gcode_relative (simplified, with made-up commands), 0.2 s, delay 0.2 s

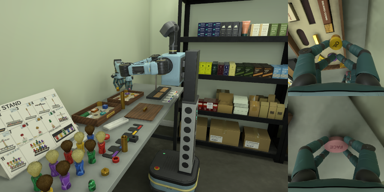R 578 -249 27, 0 1 -100, 69 -72 0, 34, tips 19 -25 131, 19 26 131, -19 27 131, -19 -26 131. L 541 18 109, 0 0 -100, 98 -22 0, 23, tips 18 19 131, 19 -20 130, -19 -7 127, -19 9 128. Base. Camera -297 1504 553, 35 -89 -30, -93 -37 -1

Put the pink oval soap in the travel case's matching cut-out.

T1 G91 G1 X-2.1 Y0.3 Z29.6 A0.0 B0.0 C0.0 S11.6
T1 M100 (thumb) 0.0 5.6 -1.6
T1 M100 (index) 0.0 -8.4 -3.3
T1 M100 (middle) 0.0 -8.2 -3.3
T1 M100 (ring) 0.0 8.6 -3.3
T2 G91 G1 X0.4 Y0.0 Z-0.2 A0.0 B0.0 C0.0 S8.5
T2 M100 (thumb) 0.0 1.1 0.1
T2 M100 (index) 0.0 -2.1 1.1
T2 M100 (middle) 0.0 -1.5 0.5
T2 M100 (ring) 0.0 2.5 1.1
